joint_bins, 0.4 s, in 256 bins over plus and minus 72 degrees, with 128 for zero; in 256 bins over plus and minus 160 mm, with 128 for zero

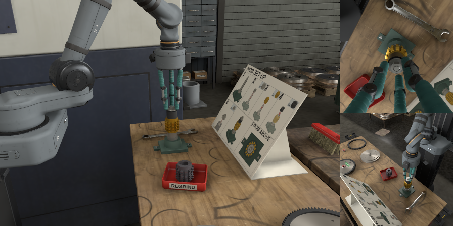R joints -25 1 20 109 -16 60 21, 508 202 173, 1 0 -100, 22 98 0, 30. Torso joints 790. Base. Camera 352 -818 538, 13 92 -36, 99 -15 -2

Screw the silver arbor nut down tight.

140 110 129 127 127 129 45 59 128 128 128 128
